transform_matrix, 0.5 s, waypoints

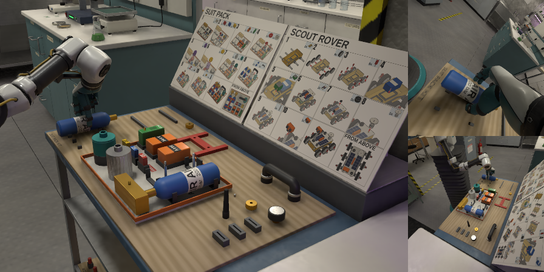R 449 -210 31, 0 0 -100, 36 93 0, 62, tips 15 8 125, 24 86 126, 7 85 125, -10 40 66, -21 39 60. Base. Camera -328 -1236 535, 73 54 -42, 59 -81 0
matrix: -0.933 0.361 -0.001 0.449 0.361 0.933 0.003 -0.210 0.002 0.003 -1.000 0.031; gripper: 0.062; thumb: 0.015 0.008 0.125; index: 0.024 0.086 0.126; middle: 0.007 0.085 0.125; ring: -0.010 0.040 0.066; little: -0.021 0.039 0.060
base: 0.000 0.000 0.000

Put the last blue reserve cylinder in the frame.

matrix: -0.933 0.361 0.001 0.449 0.361 0.933 0.003 -0.210 0.000 0.003 -1.000 0.018; gripper: 0.057; thumb: 0.015 0.012 0.125; index: 0.024 0.082 0.126; middle: 0.007 0.080 0.125
